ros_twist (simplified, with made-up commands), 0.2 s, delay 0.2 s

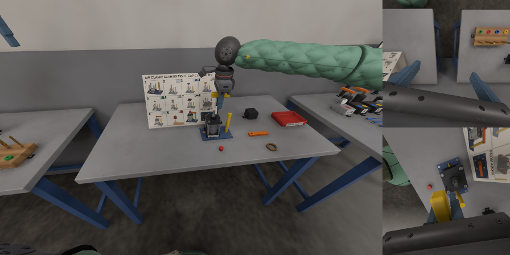R 659 -60 208, 0 0 -100, 99 11 0, 17. L 546 656 448, 0 0 -100, 0 100 0, 110. Base. Camera 144 13 503, 76 8 -65, 10 -99 0

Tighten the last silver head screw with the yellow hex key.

right_twist: {linear: {x: 0.008, y: -0.021, z: -0.001}, angular: {x: 0.00, y: 0.00, z: 1.98}}
right_gripper: {position: 0.001}
left_twist: {linear: {x: 0.000, y: 0.000, z: 0.000}, angular: {x: 0.00, y: 0.00, z: 0.00}}
left_gripper: {position: 0.110}
cmd_vel: {linear: {x: 0.000, y: 0.000}, angular: {z: 0.00}}
